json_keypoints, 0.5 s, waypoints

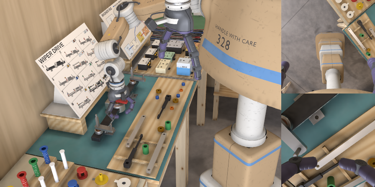R 327 -386 107, -2 2 -100, -100 0 2, 31, tips 0 -24 130, 0 24 131. L 346 21 527, 0 0 -100, 0 -100 0, 126, tips 0 75 146, 0 -74 147. Base. Camera 802 607 915, -42 -73 -54, -84 54 -7
{"right": {"points": [329.3, -388.4, 227.3, 352.3, -386.5, 106.8, 301.0, -386.3, 108.0], "thumb": [0.0, -24.2, 129.8], "index": [0.0, 23.7, 130.8]}, "left": {"points": [346.5, 20.8, 646.6, 346.1, -52.0, 526.4, 346.2, 94.1, 526.7], "thumb": [0.0, 74.6, 146.0], "index": [0.0, -74.0, 146.6]}, "base": [0.0, 0.0, 0.000]}

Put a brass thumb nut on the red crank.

{"right": {"points": [239.6, -347.1, 193.1, 260.5, -363.5, 72.6, 215.8, -327.9, 73.6], "thumb": [0.0, -27.2, 129.8], "index": [0.0, 26.7, 130.9]}, "left": {"points": [346.5, 21.2, 646.4, 346.4, -51.7, 526.4, 346.5, 94.4, 526.5]}, "base": [0.1, 0.0, 0.000]}
